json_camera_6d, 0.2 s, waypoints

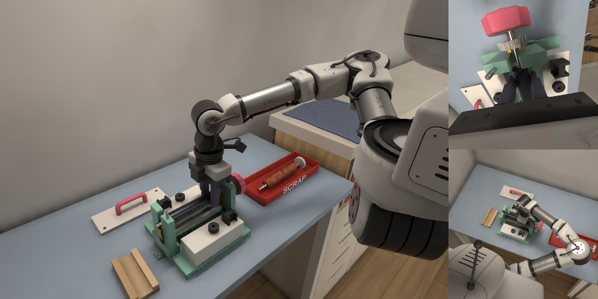R -36 125 709, -1 87 50, 65 38 -66, 29. Base. Camera 555, 0 -87 -50
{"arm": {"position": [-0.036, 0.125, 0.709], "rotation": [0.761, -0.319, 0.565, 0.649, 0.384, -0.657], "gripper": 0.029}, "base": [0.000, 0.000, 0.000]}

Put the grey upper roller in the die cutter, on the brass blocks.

{"arm": {"position": [-0.036, 0.129, 0.711], "rotation": [0.759, -0.322, 0.566, 0.651, 0.381, -0.657], "gripper": 0.047}, "base": [-0.001, 0.000, 0.000]}
